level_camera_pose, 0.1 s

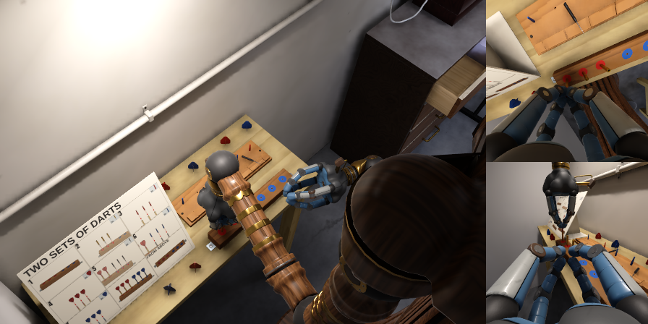R 188 1321 740, -94 2 -34, -23 71 67, 15, tips 0 -17 179, 17 0 179, 0 17 179, -17 0 179. L -17 1304 645, 0 100 0, 42 0 91, 0, tips 0 9 179, 9 0 180, -1 -10 179, -9 0 179. Base. Camera 1431, 3 84 54, 100 -3 0
R547830435406502466477571567015t500500500i500500500m500500500r500500500 L496826411500600500542500591000t500500500i500500500m500500500r500500500 B500500500

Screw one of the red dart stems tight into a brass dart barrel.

L496827411500600500525500597000t497489494i485500492m500517490r516499491
